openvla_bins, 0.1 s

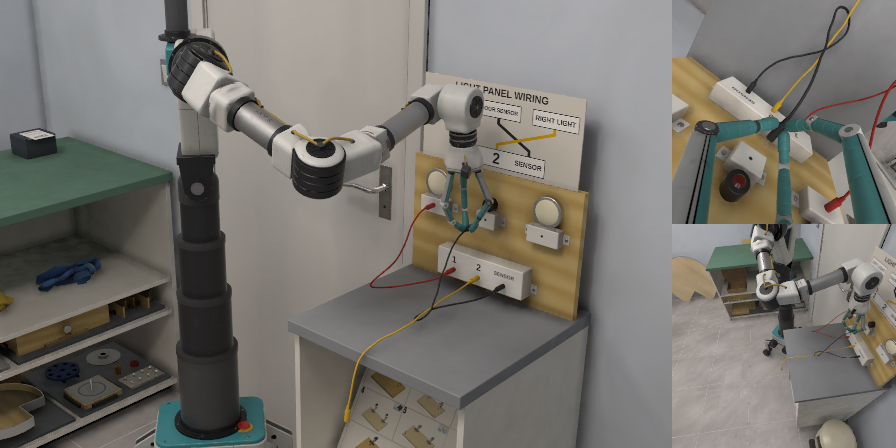R 293 6 2067, 9 89 44, -83 -18 53, 7, tips 0 -14 198, 6 4 197, -7 4 197. Base. Camera 927, 0 -94 -35

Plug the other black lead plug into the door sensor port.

132 127 131 128 129 127 0 128 128 128 128 128 128 128 128 128 128 128 128
